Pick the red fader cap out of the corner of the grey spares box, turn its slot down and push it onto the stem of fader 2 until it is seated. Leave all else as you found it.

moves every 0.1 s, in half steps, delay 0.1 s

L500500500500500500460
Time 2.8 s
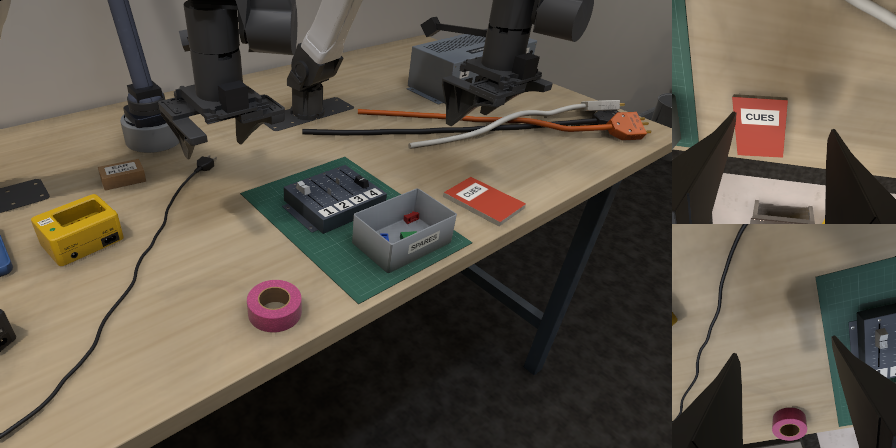C536 R459589414501600501580499560075 L553589444500600499580500560075

R496500501 L497500495500506500460
R487500501 L493502490500514500460
R473500499 L486504477500532500467
R458500501 L477506463500550500500
R443498503 L470510450500562500500
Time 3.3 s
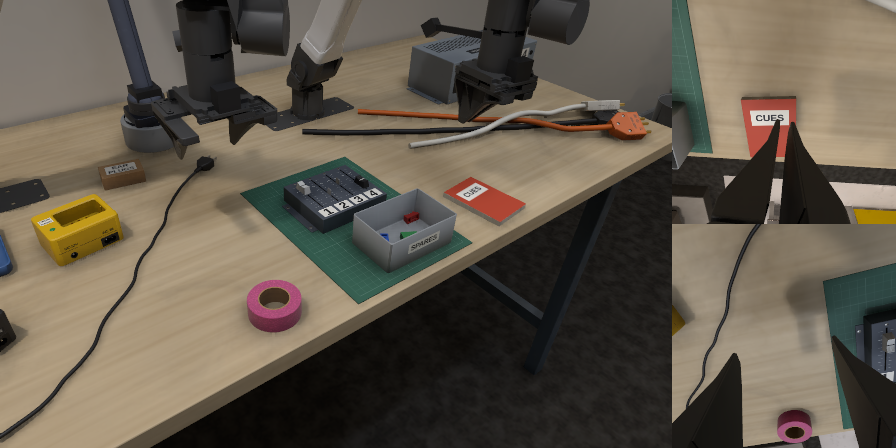C536 R456589414500600501580500560075 L551590441500600499587501549008

R433498502 L468512443500570500500
R425500502 L465512438501574498500
R421502501 L465512438501576498500
R425502500 L465512438500576500500
R436502499 L465512438500576500500
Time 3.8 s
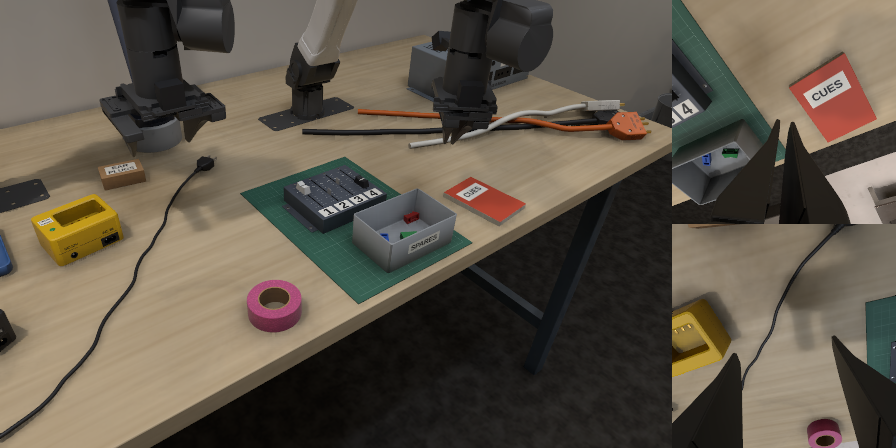C536 R437589414500600501580500560075 L542592426498600500599502484008

R451500499 L465512438500576500500
R465500500 L465516440501576498500
R477500500 L465520440501574498500
L466524443500570500500
L472524451500558500500
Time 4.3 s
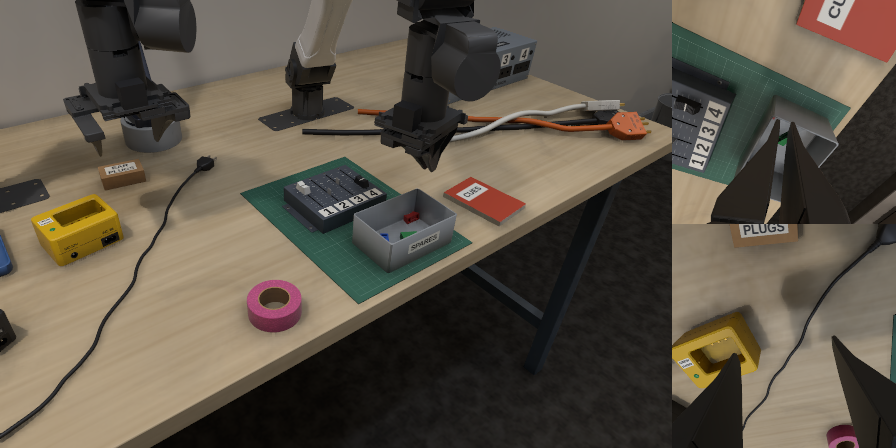C536 R429590414500600501580500560075 L534596412500600500574500433008

L479520463500542500500
L487514478500526500500
L495506488
hold
hold
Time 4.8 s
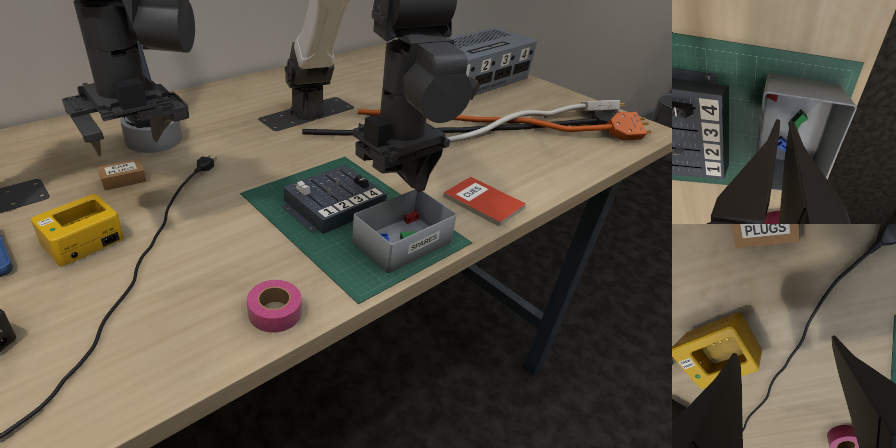C536 R429590414500600501580500560075 L531599407499600500559501419008

L502504499
L501512502504500501500
L500524508507498504500
L499536512512496508500
L496544513516494511500
L495544509518496511500
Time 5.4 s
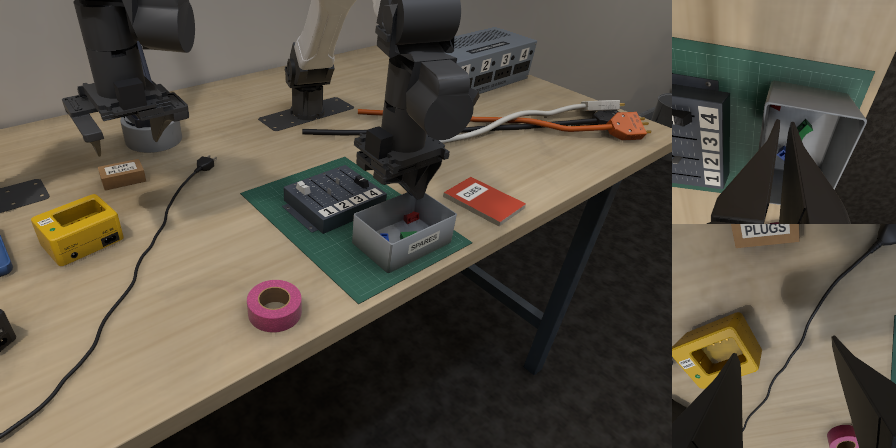C536 R429590414500600501580500560075 L531604409496600506560507420008

L496540505517496513500
L497532503514498510500
L497524503509498507500
L499514504505500504500
hold
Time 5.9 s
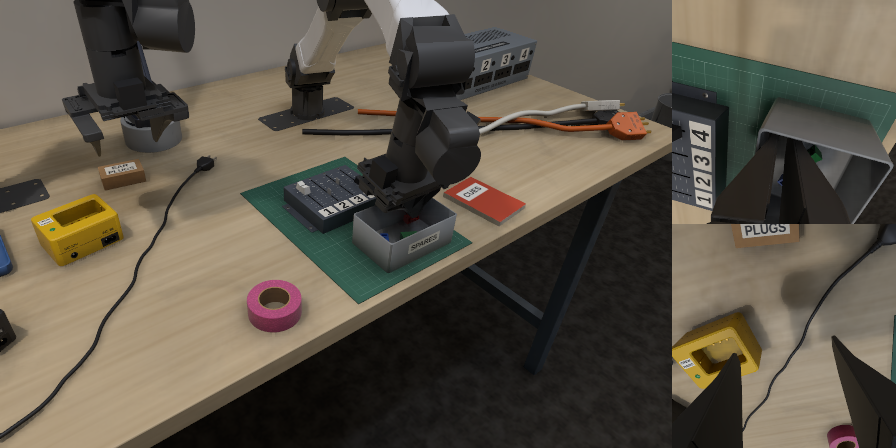C536 R429590414500600501580500560075 L530611410489598516561520423008

L498504499501500502500
L498502499
hold
hold
L497504503
L495506505499500502500
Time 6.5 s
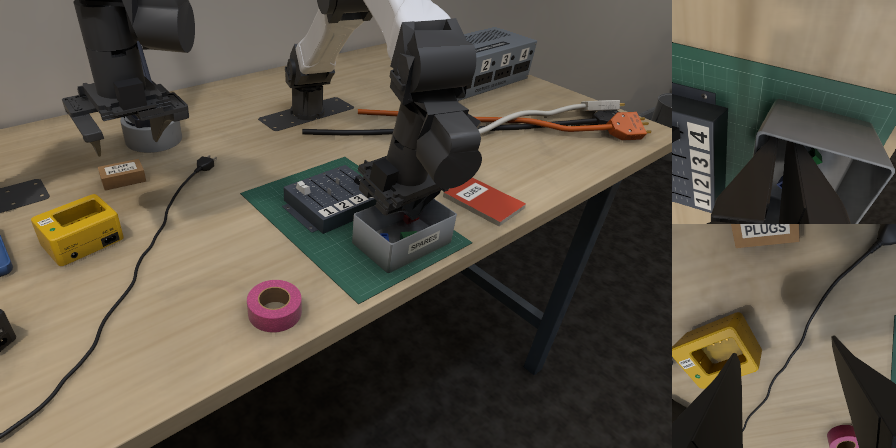C536 R429590414500600501580500560075 L530612410489598517561520423008

L495508503
L498510501
L501510496
L504508493499500502500
L506508487
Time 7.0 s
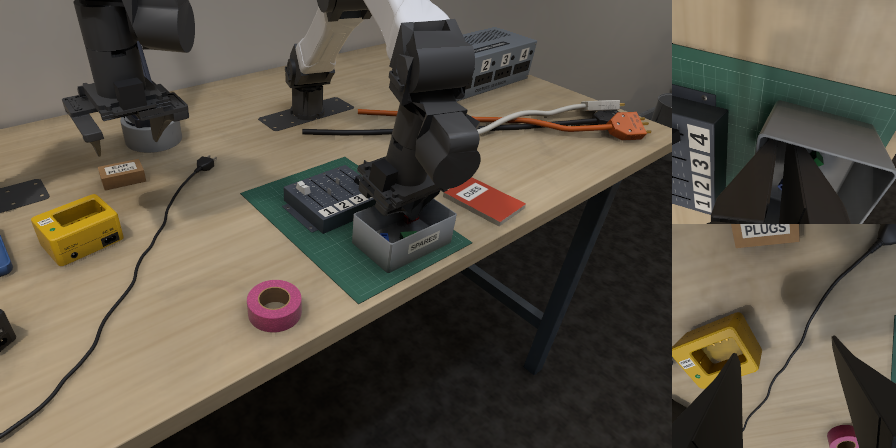C536 R429590414500600501580500560075 L530612410489598517561520423008

L509508484496502501500
L511506482
L511502482494502498500
L508498488
L504496493
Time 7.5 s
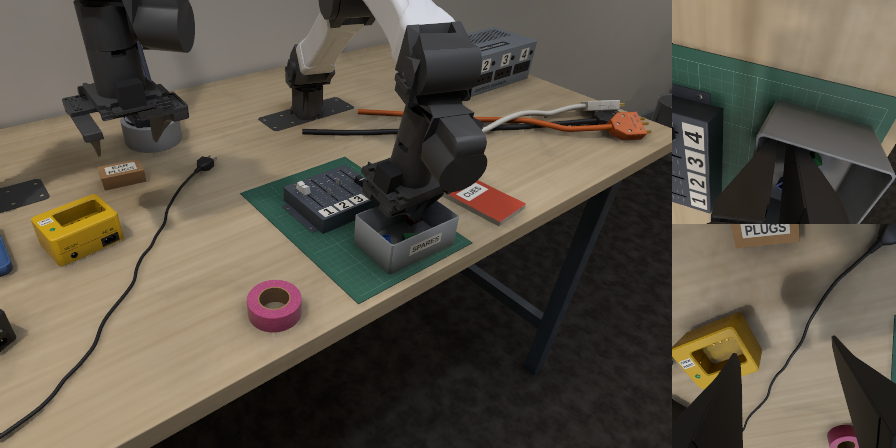C536 R429590414500600501580500560075 L531612409488598517561520423008

L501498498
L498500499498502499500
L498506501
L498510499
L501512496
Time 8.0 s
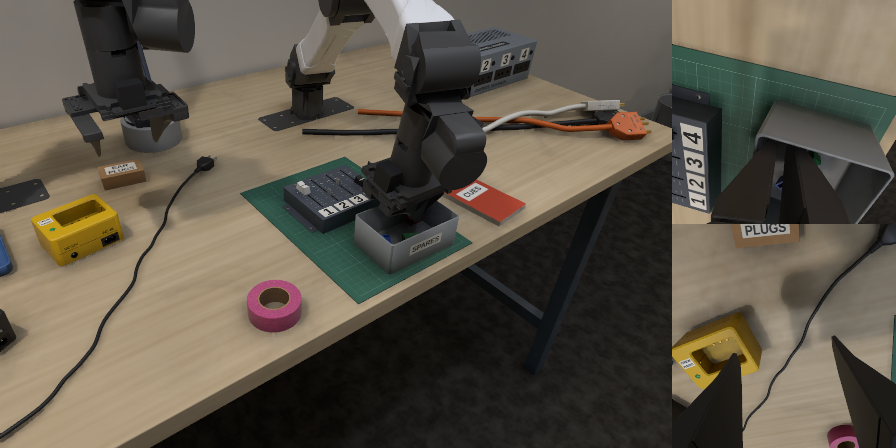C536 R429590414500600501580500560075 L531612409489598515560519423008

L507510491
L508508486498500499500
L509508482
L510506480
L512502478
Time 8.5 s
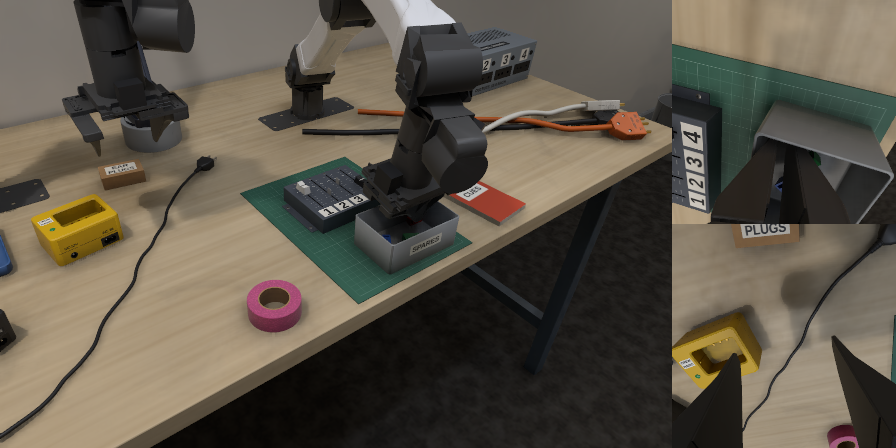C536 R429590414500600501580500560075 L532612408488598517561521423008

L510498480
L506492485493502496500
L498484493489502480500
L490476499487502465500
L489480501488502470500
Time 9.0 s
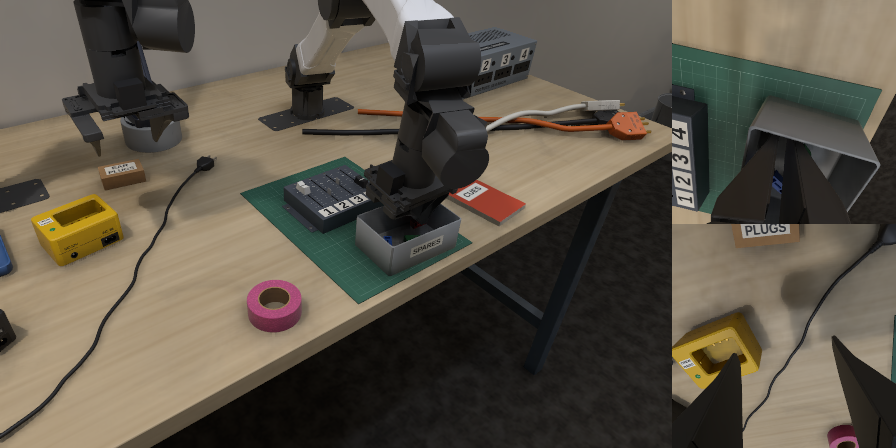C536 R429590414500600501580500560075 L532610406496599512561512422008

hold
L496496501
hold
L502498501500498500500
L505502504502500507500
L507508506503504513500
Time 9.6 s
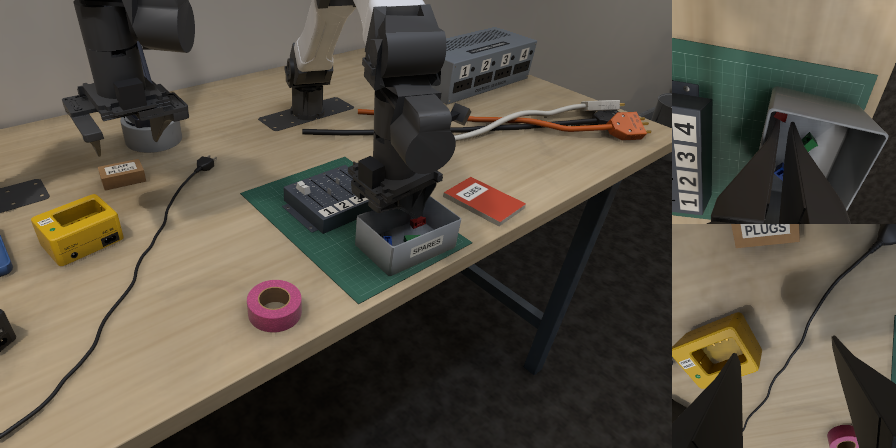C536 R429590414500600501580500560075 L531609406505599508561503421008

L506516508505506518500
L506516508505506518500
L505512505504504514500
hold
hold
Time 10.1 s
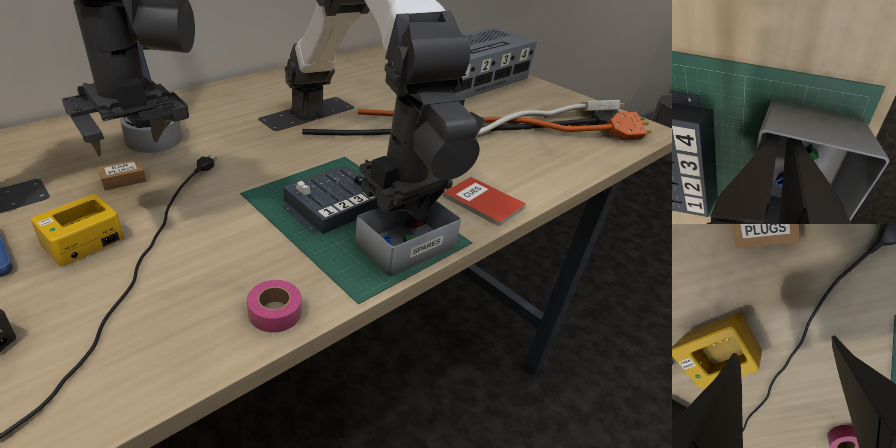C536 R429590414500600501580500560075 L533611408494599512558513419008

hold
L496504499
L494506500499502502500
L494508500
L496508499
L500506494
